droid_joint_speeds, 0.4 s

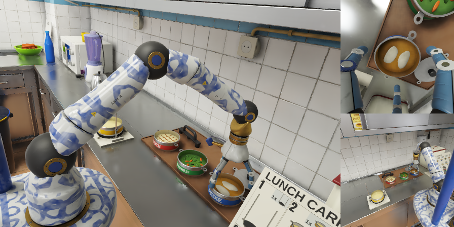R joints 5 42 -21 82 16 58 -26, 573 -165 87, 0 0 -100, 100 -4 0, 137, tips 0 -77 146, 66 39 147, -66 38 147. Torso joints 592. Base. Camera -12 -524 600, 57 71 -41, 80 -59 10

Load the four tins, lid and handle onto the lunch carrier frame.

[0.03, 0.12, 0.06, 0.05, 0.03, -0.17, -0.07, 0.03, 0.000, 0.000, 0.000, 0.000, 0.000, 0.000, 0.000, 0.000, 0.000, 0.000, 0.000, 0.000, 0.000]
